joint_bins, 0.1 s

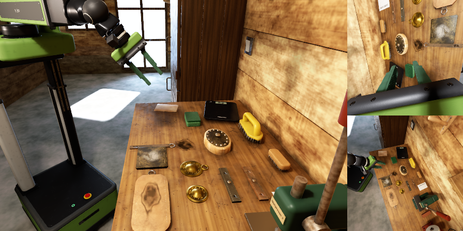R joints -3 85 29 -64 30, 759 154 280, 41 46 -78, -42 -67 -62, 43. Torso joints 861. Camera 1275 -345 495, -58 68 -46, 76 65 0

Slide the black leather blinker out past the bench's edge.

133 136 137 129 126 99 128
